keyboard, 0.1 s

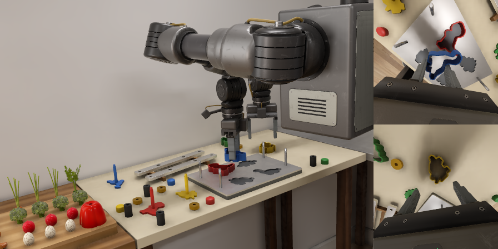R 256 433 1478, 0 100 -1, 99 0 -16, 83. L 120 412 1225, 0 100 0, 36 1 93, 42. Base. Camera 1347, -2 24 97, 100 8 0

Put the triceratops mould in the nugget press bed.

R> d5 f7 w5 q3 L> d24 f7 w4 q8 x4
